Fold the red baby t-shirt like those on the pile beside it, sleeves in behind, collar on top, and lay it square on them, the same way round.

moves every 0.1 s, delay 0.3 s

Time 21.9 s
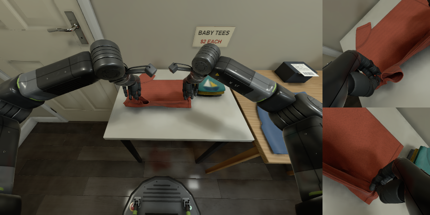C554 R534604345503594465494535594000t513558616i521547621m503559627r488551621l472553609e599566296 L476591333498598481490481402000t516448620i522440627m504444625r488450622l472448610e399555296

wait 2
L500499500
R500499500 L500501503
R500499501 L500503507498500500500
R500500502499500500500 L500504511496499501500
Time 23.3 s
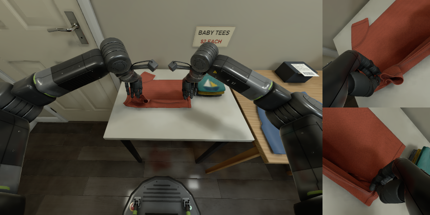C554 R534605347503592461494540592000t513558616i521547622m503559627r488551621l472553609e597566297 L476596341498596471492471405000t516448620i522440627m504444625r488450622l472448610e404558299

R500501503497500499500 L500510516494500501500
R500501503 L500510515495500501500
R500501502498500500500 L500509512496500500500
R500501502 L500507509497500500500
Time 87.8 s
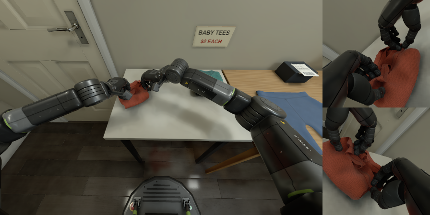C554 R485605363480597515422475557008t516540621i521561624m504564624r487563622l473565609e580575302 L459602351504597525484525405026t515474624i521432625m504432625r487432622l472430609e384570277

R501500500t501509497r500497500 Lt501487497i500505499m500502499r500506500l501505500
Rt500505498l500498500 Lt502477493i500511497m500505498l501505500
R500499499t500501500i499497499r500498500l500498500 Lt503473490i500513496m500507498
Rt500497502i499498500l500498500 Lt501484494r500502500l500502500
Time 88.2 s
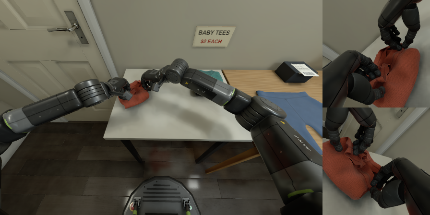C554 R485605363480597515422475557000t516544621i521558624m504561624r487559622l472561609e580575302 L459603351504597525484525405023t515472624i521434625m504434625r487435622l472433609e384570277

Rt501502500i499496499m500499500 Lt501488495i500508497m500505499r500502500l500503500
Rt501504499i500495499m500498500r500499500l500499500 L501499499t501491496i499508498r500503500
R501499500t502513494i500491497m500496499r500498500l500498500 Lt502484492i499512496m500506498l500503500
Rt502513494i500491497m500496499 L502500499t502484493r500502500
Rt504522488i499486494m500493498r500498500 Lt503477487i500517493m501507497r500502500l500502500
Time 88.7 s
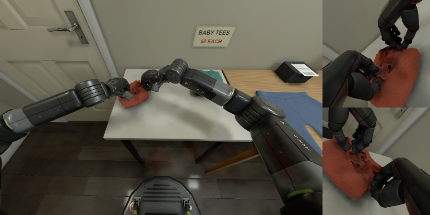C554 R485605363480597515422475557000t516544621i520556624m504559624r487557622l472559609e580575302 L459603351504597525484525405000t517454620i521441624m504440624r487440622l473438609e384570277

Rt505525485i499483492m500493497l500499500 Lt503477487r500502500
R500500499t505525485i499481491r500498500l500499500e501497501 Lt503476486i499519492m501508497r500502500l500502500
Rt500488505i500501501m500502502r500497500l500497500 L501499499t503477486i497520492
Rt500489506i499499501m500500503r500494500l500494500 Lt503478487i497521491m500508497r500501500
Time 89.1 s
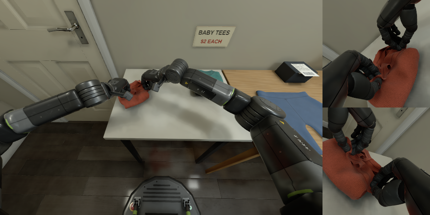C554 R485605363480597515422475557000t515549620i521556624m504555623r487555622l472557609e580575302 L460603351504597525484525405000t517453620i521440624m504442623r487442622l473441609e384570277

Rt501491506r500494500 L501499500t504478487i499522491r500502500l500501500
R501498499i500495500m500497501l501495500 Lm500508497l500501500
Rt500502501i500495500m500495500 L501499499t505477487i501523491l500502500
Rt500504500i500495500m500494500 Lt504477486i499523490r500501500
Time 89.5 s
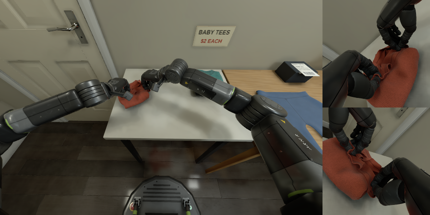C554 R484605363480597515422475557000t514547621i521557625m504554624r487552622l472554610e580574302 L460603350504597525484525405000t515450618i519439625m504444623r487444622l473442609e384570277

R501499499t500505500i500494499m500494500 Li497524490m501509496r500501500
Rt501507498m501498499 Lt502477486r500502500l500501500
Rt503522491i498487495m501492496 Ll500501500
Rt505538481i497478490m502489494
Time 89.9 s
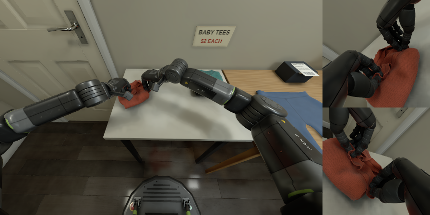C554 R484605363480597515422475557000t514543625i521553626m503550626r487547622l473549610e580574302 L460603351504597525484525405000t518448619i526440626m504445623r487446622l472444609e384570277

Rt506544475i497474487m502486493 Lt503477485m500509496l500501500
Rt507541476 Li495524489
hold
hold
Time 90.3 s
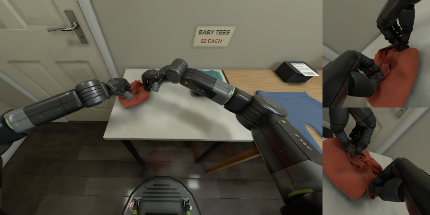C554 R485605363480597515422475557000t514546624i521552626m503548625r487547622l473549610e580574302 L460603351504597525484525405000t517448619i525440626m505445624r487448622l472445609e384570277

Li499526489
hold
Lr500501500
Ll500501500
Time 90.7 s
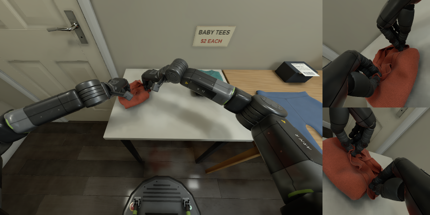C554 R485605363480597515422475557000t513551623i522552626m502547625r487547622l473549610e580574302 L460603351504597525484525405000t515448619i520439626m504445624r487448622l472446609e384570277

R501498499t506528484i497479490m503492495r500501500l499502500 L501497499t505477485
R501497499t504514494i498487495m502496497l500501500 L501495499499500500500
R502495498500501500500t502492501i499500499m501505500r500507500l500507500 L501493499498500500500
R502494498t500491501i499501500r500502500l500504500 L500491500498501500500
R502494498500501500500t500490501i499504500m500508501r500506500l500506500 L500490500497501501500
R502494498500501500500t500493501i499500499m500504501r500501500l500501500 L500489500497501501500
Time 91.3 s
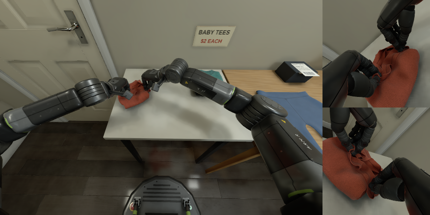C554 R485605363480597515422475557000t515549624i523553627m505547625r487548622l472550610e580574302 L460602350504597524485524404000t515448619i520439626m504445624r487449622l472447609e384570278

R502494499500502500500t500491501i500504499m500508501r500506500l500505500 L500489500497501501500
R502493499t501498500i500501499m500501500r500501500l500501500 L499489501496501501500
R502492498500501499500t501495500i500509500m500506500r500506500l500505500 L498489501496501501500
R503493498499502499500t500499500i500503500m500501500r500501500l500501500 L499489501496501501500
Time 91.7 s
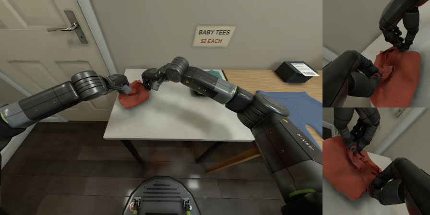C554 R485603363480597515423475558000t514540624i521552626m504553625r487553622l472556609e580573302 L459599351504598520483520404000t515448619i520439626m504445624r487449622l472447609e384568279

R503493498499502499500t500494500i500507500m500507500r500506500l500506500 L498488501496501501500
R503493498500502499500t500499500i500501500m500501500r500501500l500501500 L498488502496501501500
R502492498500503499500t500494500i500506500m500507500r500507500l500507500 L498489502496501501500
R502493499499503499500t500499500i500501500m500501500r500501500l500501500 L498490503495501501500
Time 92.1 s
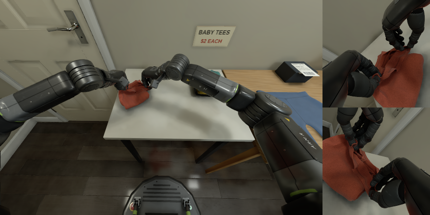C554 R486601362482597514424477561006t515536624i521558626m504557625r487558622l472559610e581572302 L458595351502599514481514403000t515448619i519439626m504445624r487449622l472447609e385565281

R502493499499502500500t500493500i500506500m500506500r500507500l500507500 L498490503495501501500
R502494499500502500500t500499500i500501500m500501500r500501500l500501500 L497490503496501501500
R502494498500502499500t500494500i500506500m500506500r500506500l500506500 L497491503497501501500
R502494498499502499500t500499500i500501500m500501500r500501500l500501500 L498492503497501500500e502492503
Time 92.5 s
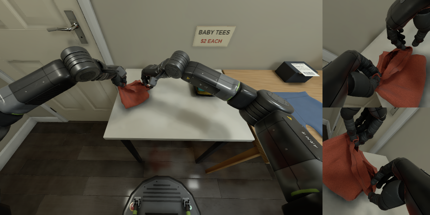C554 R487598362483598514426478564015t515532624i521562626m504562625r487562622l472564610e581570303 L457590352501600507480507402000t515448619i519439626m504445624r487449622l472447609e386562283

R501495499499502500500t500494500i500506500m500506500r500506500l500506500 L498493502497501500500
R501496499t500491500i500508500m500508500r500508500l500508500 L498494502498501501500
hold
hold
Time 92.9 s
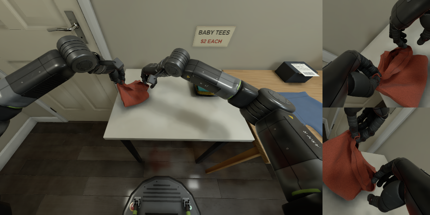C554 R487596362485598514428479566023t515528624i521566626m504566625r487567622l472569610e581569303 L456588354501600502478502402000t515448619i519439626m504445624r487449622l472447609e387560284

R501498499 L500498499500500500500
hold
hold
hold
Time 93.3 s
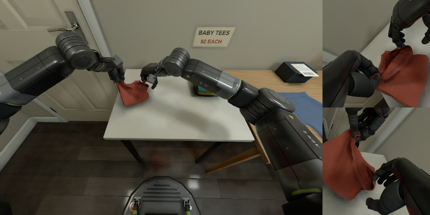C554 R487596362485598514428479567040t514520624i521574626m504574625r487575622l472576610e581568303 L455587354500600500477500403000t515448619i519439626m504445624r487449622l472447609e388558285

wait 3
R500500499502500501500
R500501500503500503500t501501500i500499500r500499500
R499503500504501504500
R499504500505501505500i500498500l500499500
R499505500505500506500t500501500i500499500m500499500
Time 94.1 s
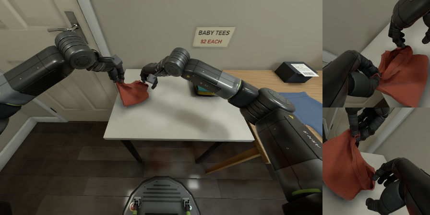C554 R487596362484598515428478566040t514519624i521574626m504574625r487575622l472577610e581568303 L455587354500600500477500403000t515448619i519439626m504445624r487449622l472447609e388558285

R499506501505500506500i500499500r500499500
R499507500505500506500
R499508500505500505500
R500509500505500505500
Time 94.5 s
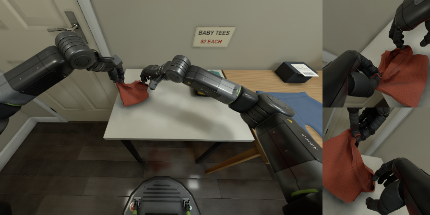C554 R486598363477595521431469565038t515520624i521573626m504574625r487574622l472576610e583573301 L455587354500600500477500403000t515448619i519439626m504445624r487449622l472447609e388558285

R501509499504500504500l501499500
R501508499503500503500t500501500m500499500
R500506500502500502500t500502500i500498500m500497500r500498500
R499503501501500502500t500504500i500497500m500499500r500494500l500494500
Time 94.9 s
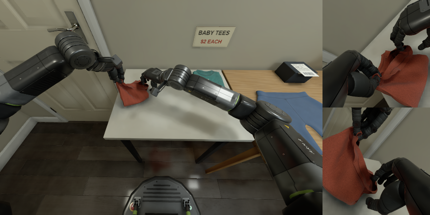C554 R485601364470591528433459562037t515521624i521572626m504573625r487573622l472576610e585579299 L455587355500600500477500403000t515448619i519439626m504445624r487449622l472447609e388558285

R498500501t501512498i500493499m500497499r500493500l500493500
R498499502t500503500i500497500m500497500r500498500l500498500
R498499502t500508498i500494498m500496499r500496500l500496500
R499499501t499498501i500499500m500499500r500500499l500500499
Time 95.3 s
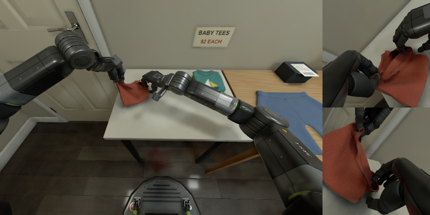C554 R485604364467589531435455561034t515522624i521571626m504571625r487571622l473574610e585582297 L455587355500600500477500403000t515448619i519439626m504445624r487449622l472447609e388558285

R499499500t500501500i500498500r500497500l500497499
Rt501510497i500495499m500498499r500497500l500497500
Rt502524491i499487496m500493498r500496500l500496500
R500499500t503530487i499484494m500491497
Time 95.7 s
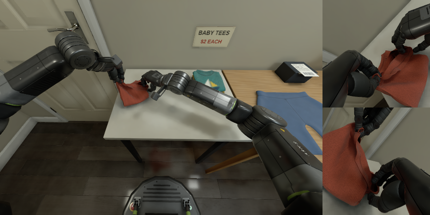C554 R484604365467589531435455561022t515530623i521565624m504568625r487566622l473568610e584582297 L455587355500600500477500403000t515448619i519439626m504445624r487449622l472447609e388558285

Rt499491504i500504502m500499502r500501500l500501500
Rt499493504i500502502m500502502r500498500l500498500
Rt501503500i500495499m500500501r500497500l500497500
Rt501512496i500491498m500496499r500495500l500495500
